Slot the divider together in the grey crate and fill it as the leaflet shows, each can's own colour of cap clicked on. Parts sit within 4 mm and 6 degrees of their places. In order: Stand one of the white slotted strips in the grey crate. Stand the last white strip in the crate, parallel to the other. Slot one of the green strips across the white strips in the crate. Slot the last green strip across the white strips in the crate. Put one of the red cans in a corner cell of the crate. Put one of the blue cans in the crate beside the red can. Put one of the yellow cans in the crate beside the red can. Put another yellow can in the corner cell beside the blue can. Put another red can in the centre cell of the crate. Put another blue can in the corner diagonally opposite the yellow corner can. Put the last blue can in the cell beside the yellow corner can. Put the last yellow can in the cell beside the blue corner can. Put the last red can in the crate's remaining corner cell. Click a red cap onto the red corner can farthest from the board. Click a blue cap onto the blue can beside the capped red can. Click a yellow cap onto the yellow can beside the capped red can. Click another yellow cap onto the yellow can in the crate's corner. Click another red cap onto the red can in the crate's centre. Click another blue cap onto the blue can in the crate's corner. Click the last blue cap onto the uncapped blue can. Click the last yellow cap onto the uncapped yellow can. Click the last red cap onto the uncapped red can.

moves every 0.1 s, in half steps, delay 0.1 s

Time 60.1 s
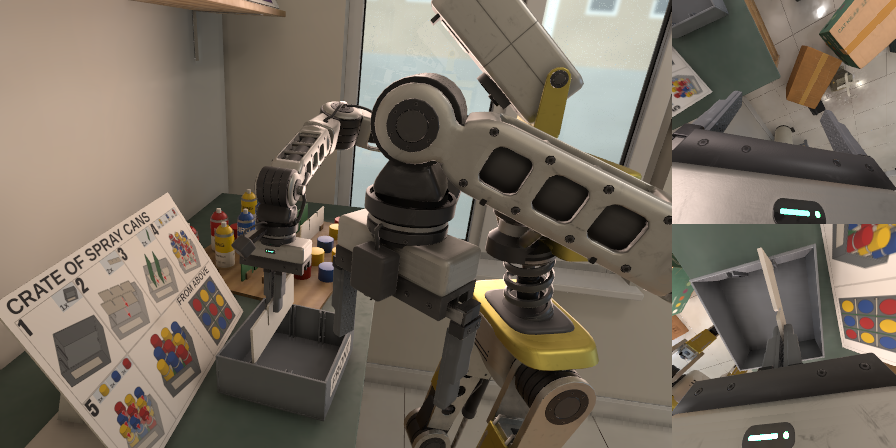C522 R482614416498600493404500527003e506545487 L520571332500600500568500427110e585542315

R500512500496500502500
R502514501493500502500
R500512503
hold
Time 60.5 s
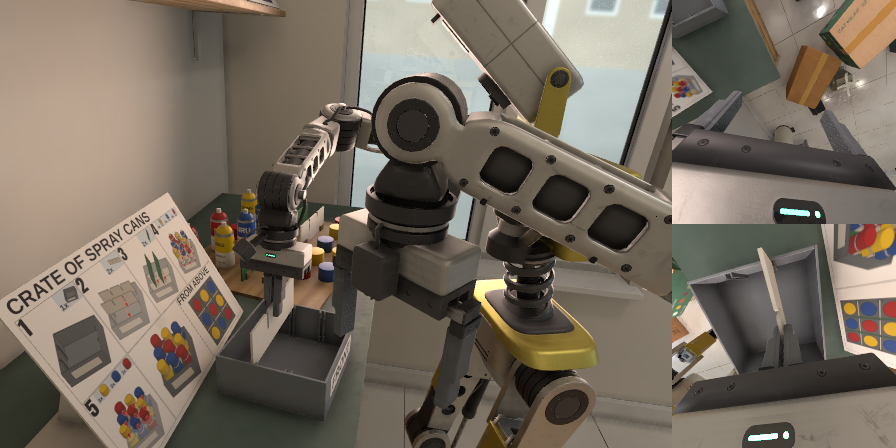C522 R482616416497599490404500527003e505547488 L520571332500600500568500427110e585542315

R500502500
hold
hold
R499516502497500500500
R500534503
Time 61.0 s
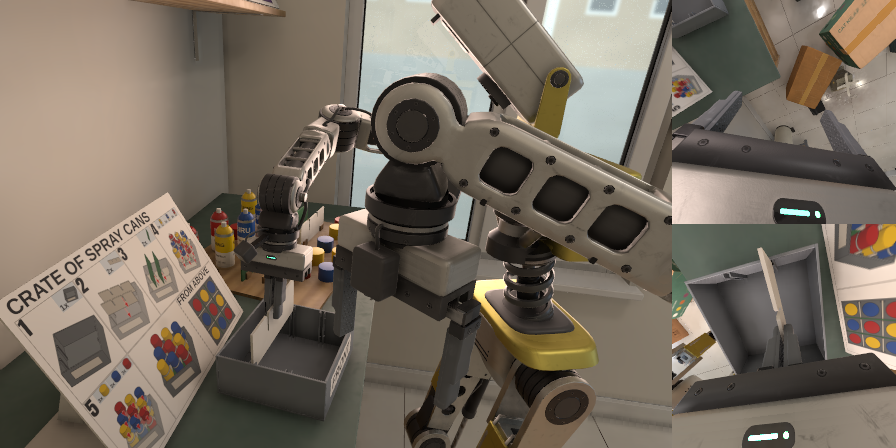C522 R482617416497599490404500527003e505548489 L520571332500600500568500427110e585542315

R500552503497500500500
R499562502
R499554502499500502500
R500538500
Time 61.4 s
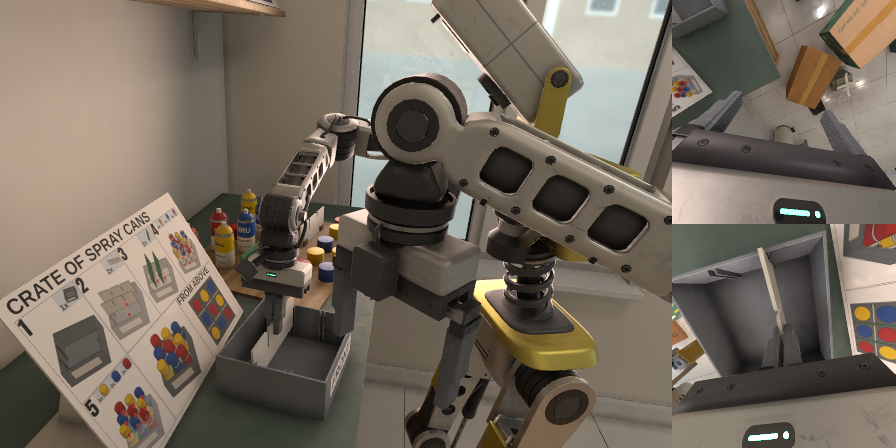C522 R482627416497599488404500527003e505553489 L520571332500600500568500427110e585542315

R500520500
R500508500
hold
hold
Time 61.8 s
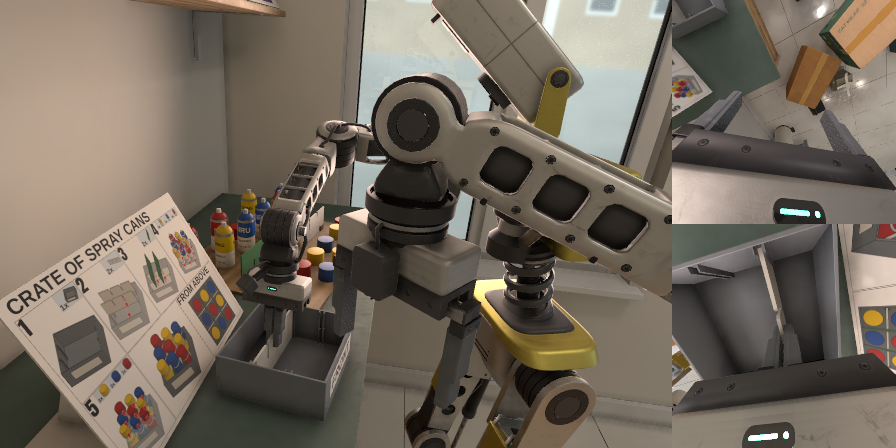C522 R482632416496599488404500527003e505555488 L520571332500600500568500427110e585542315

R500504500500500500511
hold
hold
hold
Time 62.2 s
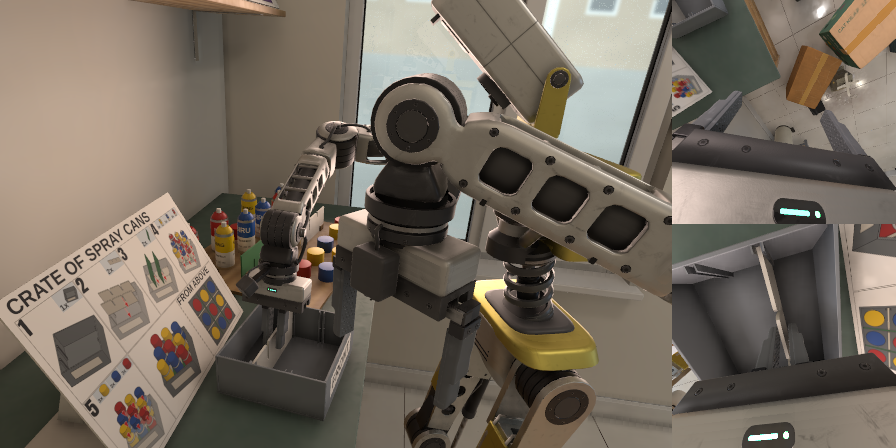C522 R482633416496599488404500527014e505556488 L520571332500600500568500427110e585542315

hold
hold
R500482500
R500462503500498500522
